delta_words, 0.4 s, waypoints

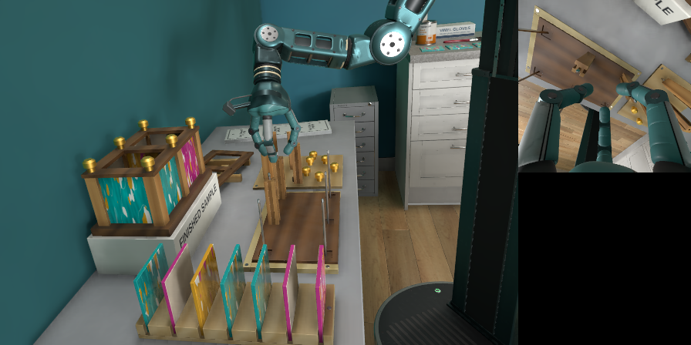R -3 354 913, 2 100 -1, 18 1 98, 42, tips 0 -29 153, 25 15 153, -25 15 153. Base. Camera 525, -4 40 91, 99 11 0

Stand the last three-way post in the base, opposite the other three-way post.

R right 51 down 15 away 155 tipaway 1 cw 8 tipleft 1 open 1t500500500i499500500m500500500 B500500500
